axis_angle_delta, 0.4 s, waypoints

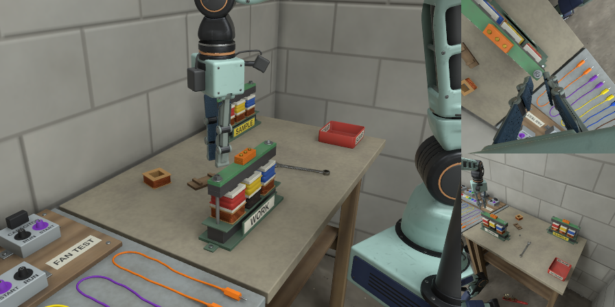R 306 326 207, 1 0 -100, -99 10 -1, 24. Base. Camera -319 717 530, 76 -51 -40, -56 -83 0

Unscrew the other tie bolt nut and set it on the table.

position: 0.1 -0.1 -3.4; rotation: 0.40 0.26 -0.88 0.4
base: 0.0 0.0 0.0
